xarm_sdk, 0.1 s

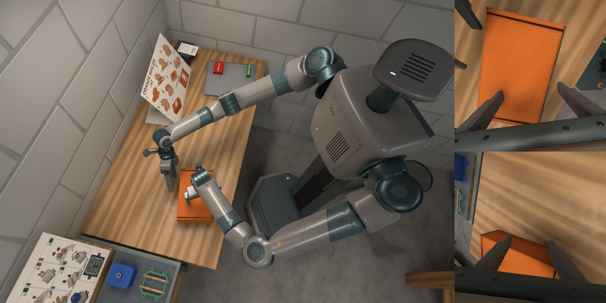R 701 -158 84, 6 44 -90, -25 -86 -44, 85. L 578 -42 91, 1 0 -100, -100 -7 -1, 125. Base. Camera 614 305 1329, -15 -40 -90, -96 28 4
right.set_servo_cartesian([701.1, -158.1, 84.3, -153.8, 3.4, -14.6])
right.set_gripper_position(564)
left.set_servo_cartesian([578.5, -42.1, 90.8, -179.3, 0.0, -86.0])
left.set_gripper_position(830)
base.move(0.0, 0.0, 0.0)

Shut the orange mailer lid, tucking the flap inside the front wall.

right.set_servo_cartesian([696.3, -188.2, 136.0, -159.5, 0.1, -15.1])
right.set_gripper_position(531)
left.set_servo_cartesian([577.9, -43.0, 94.0, -179.8, -0.2, -86.4])
left.set_gripper_position(816)
